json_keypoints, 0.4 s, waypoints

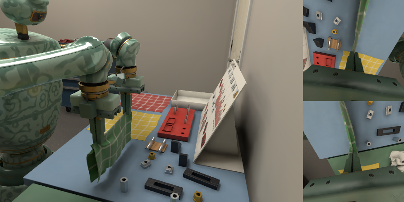R 583 -244 145, 0 1 -100, 100 1 0, 2. L 582 -56 145, 0 -1 -100, -100 -1 0, 2. Base. Camera 844 -659 430, -26 90 -36, 96 29 2
{"right": {"points": [583.2, -245.1, 264.5, 571.5, -244.6, 144.6, 593.6, -244.4, 144.5]}, "left": {"points": [582.1, -54.8, 264.9, 571.4, -55.8, 144.9, 593.5, -55.6, 144.9]}, "base": [0.0, 0.0, 0.000]}

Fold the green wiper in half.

{"right": {"points": [572.9, -242.2, 250.4, 567.6, -241.9, 130.1, 587.6, -241.7, 130.9]}, "left": {"points": [577.2, -51.6, 250.9, 567.5, -53.0, 130.9, 587.5, -53.0, 130.9]}}
